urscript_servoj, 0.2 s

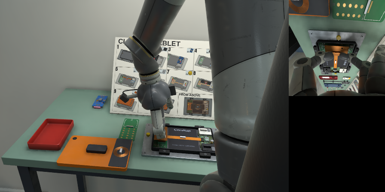R joints -3 15 -4 122 -31 59 20, 467 -66 42, -11 -22 -97, 89 -45 0, 16, tips 0 -22 159, 30 121 160, 0 17 161, -30 125 156. Torso joints 666. Base. Camera -76 219 476, 82 -33 -46, -37 -93 2
servoj([-0.0476, 0.2554, -0.0682, 2.1225, -0.5414, 1.0351, 0.3481])
rq_move(229)
set_thumb([0.000, -0.022, 0.159])
set_index([0.030, 0.121, 0.160])
set_middle([0.000, 0.017, 0.161])
set_ring([-0.030, 0.125, 0.156])
set_torso([0.666])
set_base([0.000, 0.000, 0.0000])

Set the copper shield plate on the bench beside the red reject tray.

servoj([-0.0478, 0.2463, -0.0682, 2.1191, -0.5439, 1.0494, 0.3401])
rq_move(254)
set_thumb([0.000, -0.012, 0.154])
set_index([0.030, 0.123, 0.159])
set_middle([0.000, 0.001, 0.152])
set_ring([-0.030, 0.126, 0.156])
set_base([0.000, 0.000, 0.0004])
